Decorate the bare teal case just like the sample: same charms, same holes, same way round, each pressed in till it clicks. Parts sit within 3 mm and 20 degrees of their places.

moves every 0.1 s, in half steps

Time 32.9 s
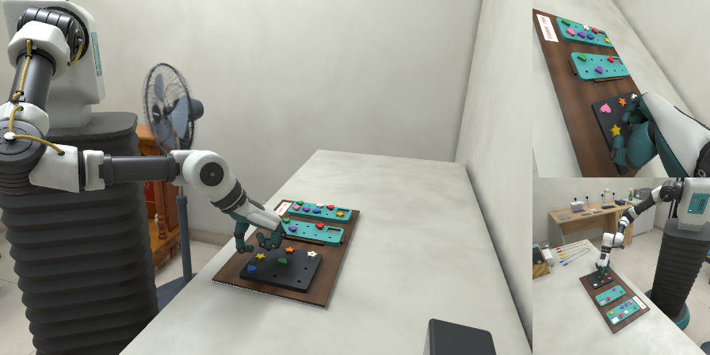C520 R495604420500600500597500526014t517527606i517567608m507544574r490540566l479539559e393544398

R502500501500502500500
hold
hold
R499508502
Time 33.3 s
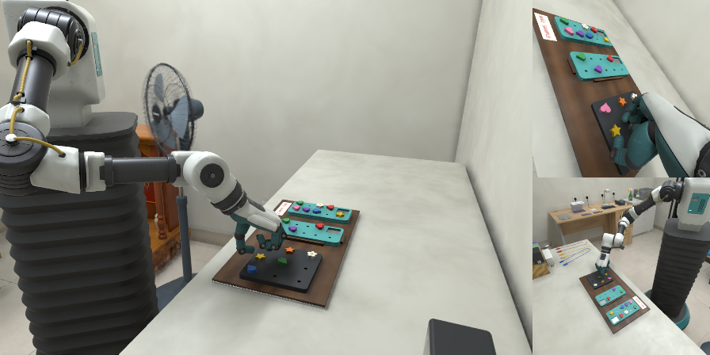C520 R495604420500600500597499525014t517527606i517567608m507544574r490540566l479539559e393544398

R499518502499498502500
R499520502
R499514502
R499510502
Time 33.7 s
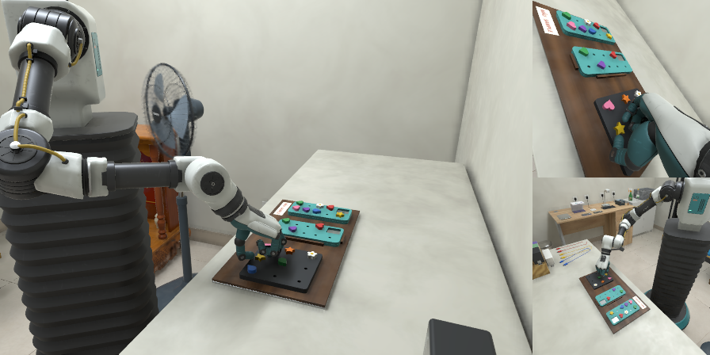C520 R495608420500600500597500526014t517527606i517567608m507544574r490540566l479539559e393548401

R499506502
hold
Ri500501500
Rt501505500i501495500
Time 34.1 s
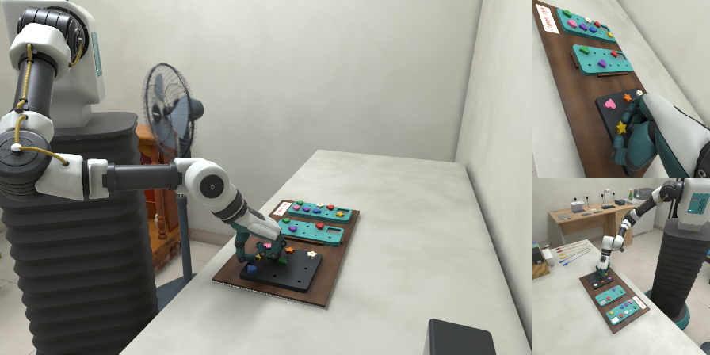C520 R495609420500600500597500526014t517527606i517567607m507544574r490540566l479539559e393548401

hold
hold
Rt500499500i499500500
Rt500500499i500498499r500500499
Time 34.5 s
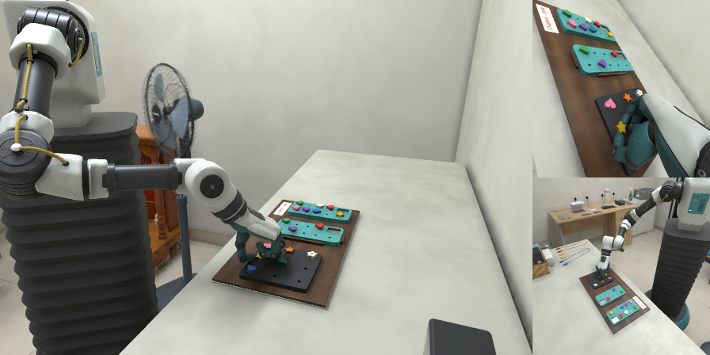C520 R495609420500600500597500526009t518529607i518564608m507544574r490540566l479539559e393548401

Rt500503498i501496498m500500497r500500497l501500497
R501498503
R501494503t500504499i500496499m500500497r500500497
R501488503m500500497r500500497l501501497
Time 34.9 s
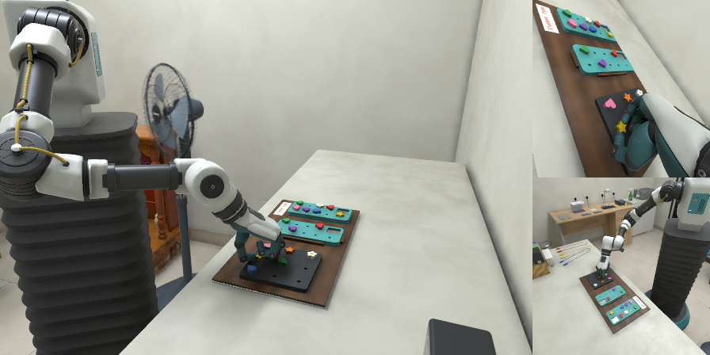C520 R495608420500600500597500526008t518530606i518563607m507544571r491540563l479539556e393548401

R501478503t500501500i500498500m500500497
R502472504m500500497r500501498l500501498
R509464508
R523462516r499501499
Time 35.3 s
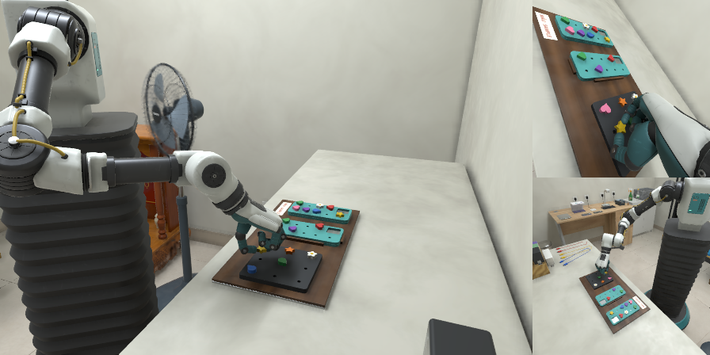C520 R496603420500600500597500526008t518530607i518563608m507544567r491541560l479540554e394545399

R548466529
R570476539
R585484549
R593488555
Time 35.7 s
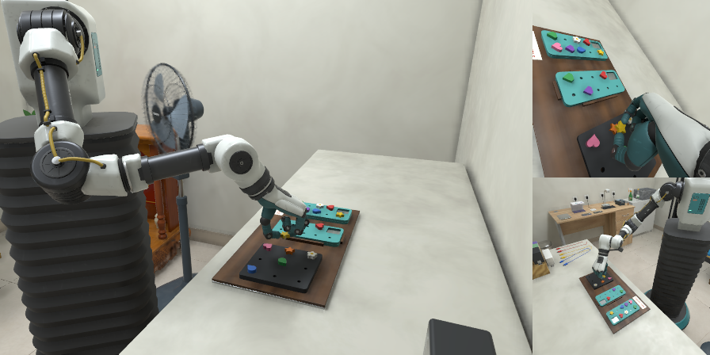C520 R510599428500600500597500526008t518530607i518563608m507544567r490541560l479540554e405555412

R593496555
R590500552t500502499i501497499
R586506552498498499500i501496498m500500499r500501499
R577508546t500503498l500501499
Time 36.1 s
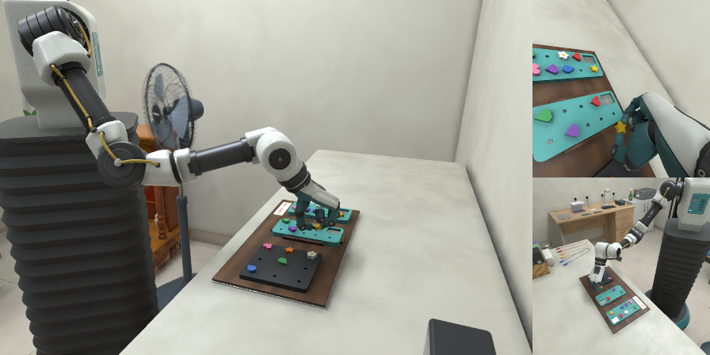C520 R529600439499600500596501527008t518530607i518563608m507544567r490541560l479540554e425559434

R558508535i500495498m500501498r500501498
R536506522t500504498m500500497r500501498l500501498
R515506510r500501498
R503506502t500502499i501497498m500500499
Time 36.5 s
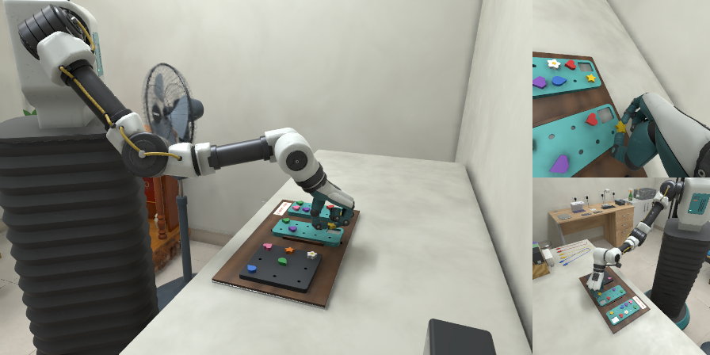C520 R536602443499600500596501527008t518531606i518563608m507544564r490542557l478541552e434556444

Rt500501500i501498499m500500501r500500501l500500501
Rm500500502
Ri500497499m500500503r500499502l501499502
Rr500499502
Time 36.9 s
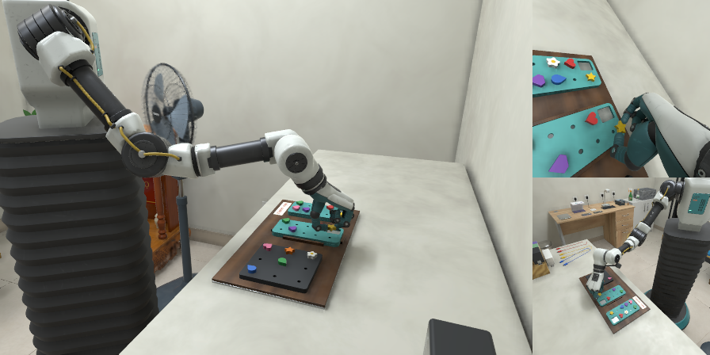C520 R536603443500600500596500527008t518530607i518563608m507544566r490542559l479541554e434556444

hold
hold
R496496502
R494496501
hold
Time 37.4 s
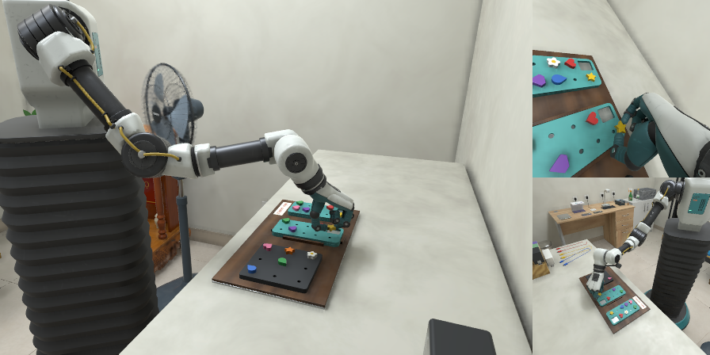C520 R536603443500600500596500527008t518530607i518563607m507544567r490541560l479540554e434556444

hold
hold
R497498501500492500500
R497502501500484500500
R497508501500486500500
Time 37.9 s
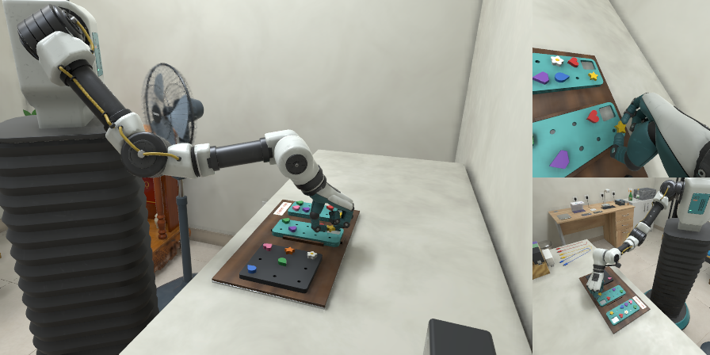C520 R535603443500600499595501532008t518530607i518563607m507544567r490541560l479540554e434556443

R497512501
R499510502
R498508503
R498506503
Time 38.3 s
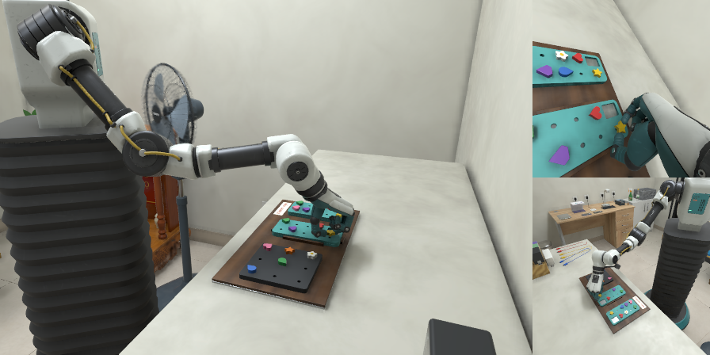C520 R535606443499600500594501535008t518530607i518563607m507544567r490541560l479540554e435555444

R496506502
R497502501
hold
hold
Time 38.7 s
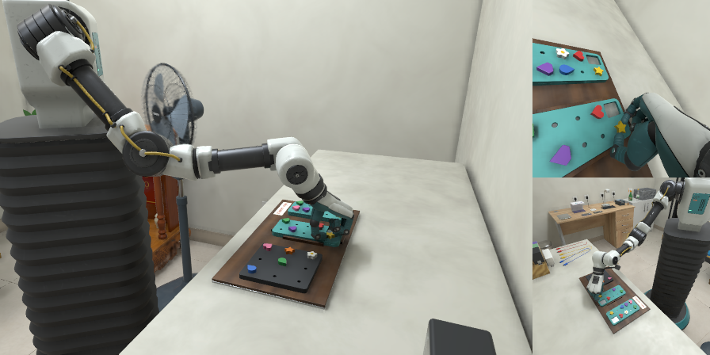C520 R535608443499600500594501534008t518530607i518563607m507544567r490541560l479540554e435556444

hold
Rt499501499i500499499
Rt499500500i500499500
Rt500498500i500502500
Rt500495501i499504500
